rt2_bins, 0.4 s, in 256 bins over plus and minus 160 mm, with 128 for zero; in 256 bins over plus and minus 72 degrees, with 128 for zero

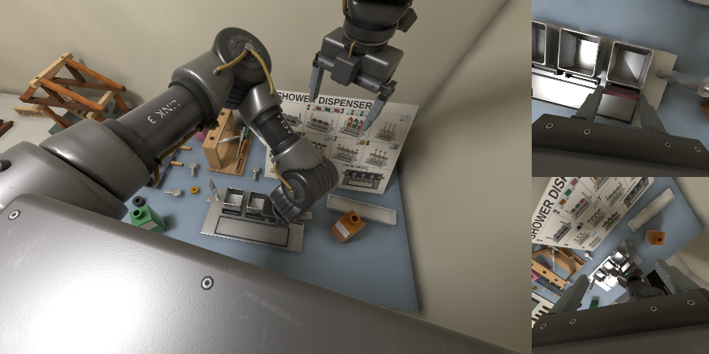R 476 -20 393, 0 0 -100, -44 -90 0, 110. L 354 50 61, 15 12 -98, 12 -99 -11, 55. Base. Camera 115 18 679, 50 15 -85, 29 -96 0

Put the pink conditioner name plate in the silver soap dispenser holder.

0 128 128 128 128 128 128 0 129 124 126 123 127 128 136 128 128 128
